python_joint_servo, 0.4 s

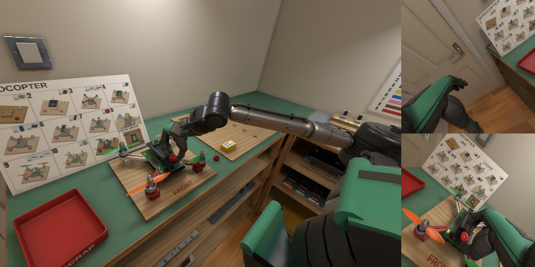R joints 120 97 -108 134 67 -60 39, 441 -313 975, 7 2 -100, 99 7 8, 29, tips 15 25 124, 24 69 125, 6 69 125, -10 41 62, -22 40 56. L joints 53 75 -14 130 75 -94 42, 431 286 1086, 1 0 -100, -100 1 -1, 96, tips 15 12 123, 21 -106 124, 4 -106 125, -13 -107 122, -28 -104 102. Torso joints 229. Base. Head -46 26. Camera 127 -66 1302, 56 -64 -52, -71 -70 10
right.servo_j([2.092, 1.693, -1.880, 2.338, 1.170, -1.049, 0.681])
right.gripper.move(0.029)
right.move_thumb(0.015, 0.025, 0.124)
right.move_index(0.024, 0.069, 0.125)
right.move_middle(0.006, 0.069, 0.125)
right.move_ring(-0.010, 0.041, 0.062)
right.move_little(-0.022, 0.040, 0.056)
left.servo_j([0.923, 1.317, -0.252, 2.275, 1.300, -1.639, 0.735])
left.gripper.move(0.096)
left.move_thumb(0.015, 0.012, 0.123)
left.move_index(0.021, -0.106, 0.124)
left.move_middle(0.004, -0.106, 0.125)
left.move_ring(-0.013, -0.107, 0.122)
left.move_little(-0.028, -0.104, 0.102)
torso.move(0.229)
base.move(0.000, 0.000, 0.000)
head.move(-0.798, 0.455)

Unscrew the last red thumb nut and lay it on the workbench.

right.servo_j([2.191, 1.324, -2.023, 2.339, 0.958, -1.638, 1.757])
right.move_ring(-0.010, 0.041, 0.065)
right.move_little(-0.022, 0.040, 0.059)
left.servo_j([0.906, 1.315, -0.242, 2.276, 1.295, -1.637, 0.734])
torso.move(0.230)
head.move(-0.796, 0.455)
